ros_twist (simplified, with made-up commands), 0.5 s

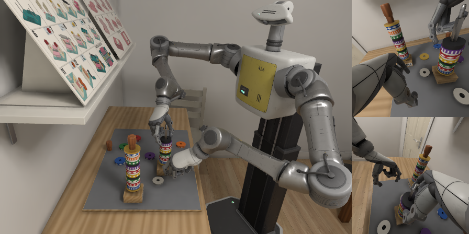R 550 6 1038, -20 27 -94, 85 53 -3, 41, tips 13 11 129, 16 90 131, 7 47 80, -11 43 71. L 550 140 965, -9 -33 -94, -99 13 4, 39, tips 13 -13 128, 16 -89 129, 7 -47 80, -11 -43 71. Base. Camera 882 816 1569, -38 -82 -44, -92 40 5

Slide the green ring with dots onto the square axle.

right_twist: {linear: {x: 0.054, y: -0.122, z: -0.019}, angular: {x: 0.00, y: 0.01, z: -0.45}}
right_gripper: {position: 0.041}
right_thumb: {thumb_x: 0.000, thumb_y: 0.000, thumb_z: 0.000}
right_index: {index_x: 0.000, index_y: 0.000, index_z: 0.000}
right_middle: {middle_x: 0.000, middle_y: 0.000, middle_z: 0.000}
right_ring: {ring_x: 0.000, ring_y: 0.000, ring_z: 0.000}
left_twist: {linear: {x: 0.000, y: 0.000, z: 0.000}, angular: {x: 0.00, y: 0.00, z: 0.00}}
left_gripper: {position: 0.039}
left_thumb: {thumb_x: 0.000, thumb_y: 0.000, thumb_z: 0.000}
left_index: {index_x: 0.000, index_y: 0.000, index_z: 0.000}
left_middle: {middle_x: 0.000, middle_y: 0.000, middle_z: 0.000}
left_ring: {ring_x: 0.000, ring_y: 0.000, ring_z: 0.000}
cmd_vel: {linear: {x: 0.000, y: 0.000}, angular: {z: 0.000}}
